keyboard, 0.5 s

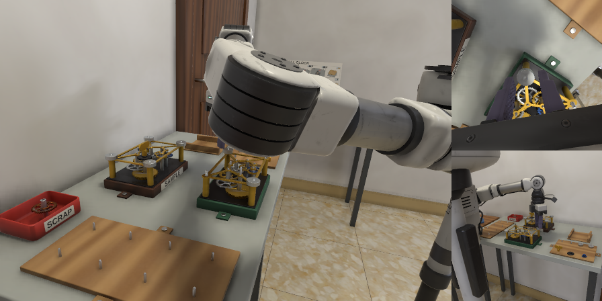R 19 201 644, -1 100 0, 87 1 50, 32. Base. Camera 294, 2 33 94, 100 -6 0

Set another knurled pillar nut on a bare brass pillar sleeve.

> d15 r2 w63 i1 q43
